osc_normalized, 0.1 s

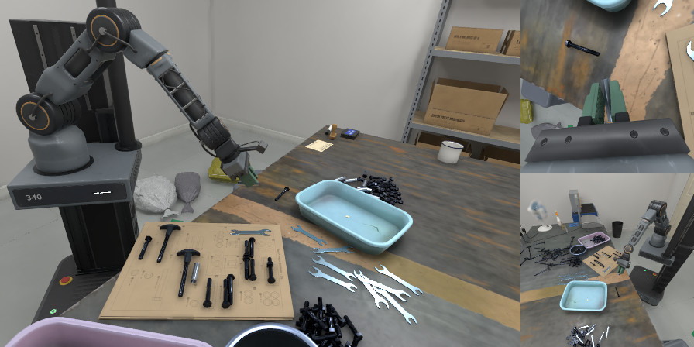R 217 549 95, 0 59 -81, 95 -26 -18, 13. Camera 998 359 540, -85 24 -46, 24 97 6

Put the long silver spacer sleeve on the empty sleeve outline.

[0.051, -0.065, 0.001, -0.004, 0.009, -0.105, 1.00]
